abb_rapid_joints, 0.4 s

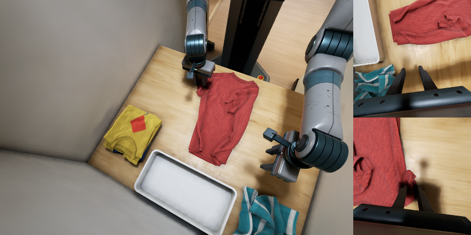R joints -9 3 -15 111 4 -100 25, 365 -146 15, 1 7 -100, -15 -99 -7, 30. L joints 32 -1 -6 77 7 -108 -91, 651 171 132, -1 -8 -100, -99 15 0, 46. Torso joints 930. Camera 789 -23 812, -27 -21 -94, -31 94 -12
T_ROB_R: MoveAbsJ [-9.0,3.0,-15.0,111.2,4.4,-99.8,25.0], vmax, fine, tool0;
T_ROB_R: g_MoveTo 30.3;
T_ROB_L: MoveAbsJ [31.7,-1.2,-5.8,76.5,7.3,-108.1,-90.9], vmax, fine, tool0;
T_ROB_L: g_MoveTo 45.8;
Set_torso [930.2];

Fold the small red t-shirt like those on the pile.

T_ROB_R: MoveAbsJ [-8.6,2.5,-15.5,110.5,3.8,-100.1,25.3], vmax, fine, tool0;
T_ROB_R: g_MoveTo 20.0;
